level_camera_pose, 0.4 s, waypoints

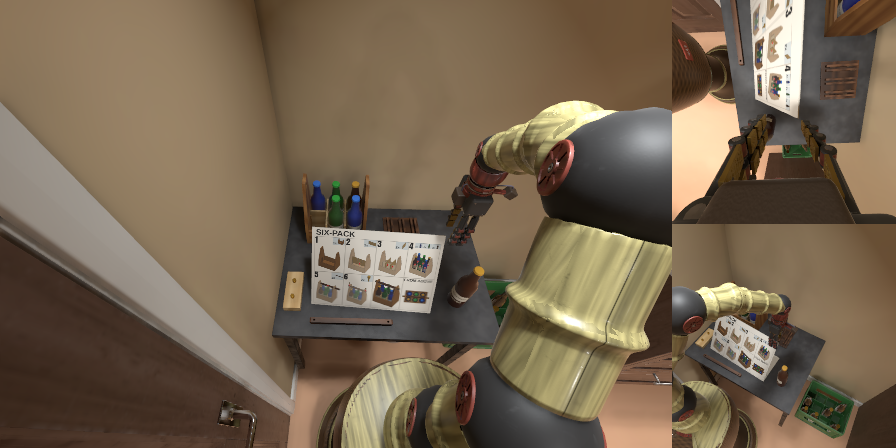R 338 672 489, -1 100 0, 3 0 100, 56. Base. Camera 1764, 0 80 61, 100 0 0
R585668372499600500503500600056 B500500500

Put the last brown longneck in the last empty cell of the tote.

R607681354500600500503500600056
